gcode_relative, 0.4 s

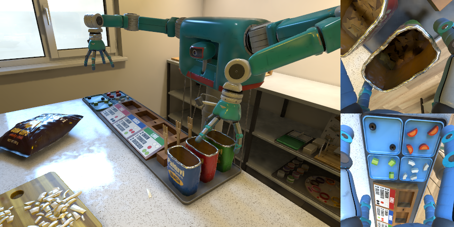R 517 -339 194, 0 0 -100, -83 55 0, 126, tips 0 -73 123, 72 0 123, 0 72 123, -72 0 123. L 327 411 95, 20 3 -98, 12 -99 0, 114, tips 0 64 123, 96 0 108, 0 -64 123, -96 0 108. Base. Camera 741 835 449, -44 -79 -42, -88 48 2

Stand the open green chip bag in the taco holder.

T1 G91 G1 X-0.1 Y0.4 Z-0.4
T2 G91 G1 X0.0 Y0.0 Z0.0 A0.0 B0.0 C0.0 S88.6
T2 M100 (thumb) 0.0 -6.4 0.5
T2 M100 (middle) 0.0 10.5 0.5
